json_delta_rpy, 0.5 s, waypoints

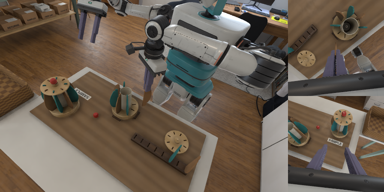R 481 -375 282, 52 25 -81, 44 -90 0, 56. L 430 2 208, 0 1 -100, -33 -94 -1, 3. Base. Camera 792 270 656, -53 -41 -75, -70 70 11

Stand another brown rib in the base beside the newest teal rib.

{"right": {"position": {"x": 0.0, "y": 0.2, "z": 0.3}, "rotation": {"roll": 0.1, "pitch": 0.0, "yaw": 0.0}}, "left": {"position": {"x": 2.6, "y": -93.0, "z": -24.5}, "rotation": {"roll": -0.4, "pitch": -0.3, "yaw": 32.2}, "grip": 0.00}}
